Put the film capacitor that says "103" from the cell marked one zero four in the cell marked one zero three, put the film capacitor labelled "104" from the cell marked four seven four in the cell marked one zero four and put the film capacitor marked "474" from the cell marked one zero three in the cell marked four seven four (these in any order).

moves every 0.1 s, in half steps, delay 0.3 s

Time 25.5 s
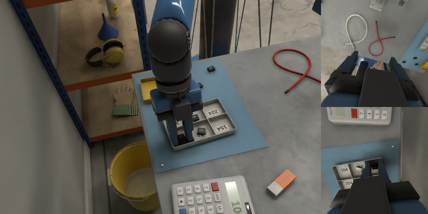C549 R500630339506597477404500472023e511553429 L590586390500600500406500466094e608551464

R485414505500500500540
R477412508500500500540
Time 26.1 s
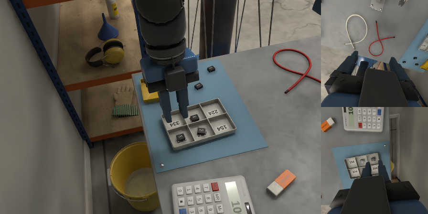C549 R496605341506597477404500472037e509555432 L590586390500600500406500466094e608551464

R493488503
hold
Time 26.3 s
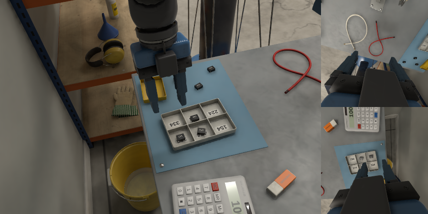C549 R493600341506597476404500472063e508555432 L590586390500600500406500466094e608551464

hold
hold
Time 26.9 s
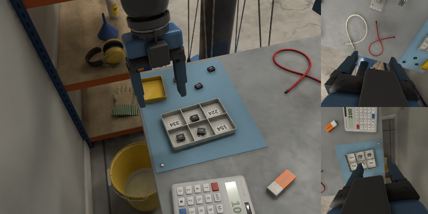C549 R492599342506597477404500472070e507555432 L590586390500600500406500466094e608551464

hold
hold
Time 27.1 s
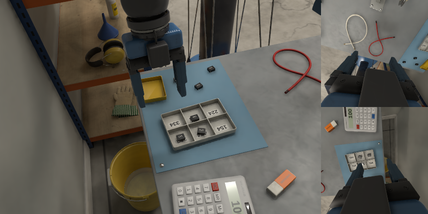C549 R492599342506597477404500472070e507555432 L590586390500600500406500466094e608551464

hold
hold
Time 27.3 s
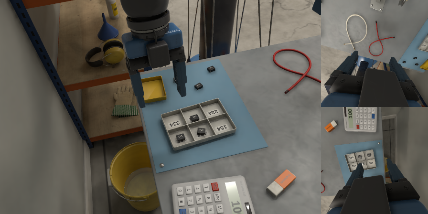C549 R492599342506597477404500472070e507555432 L590586390500600500406500466094e608551464

done
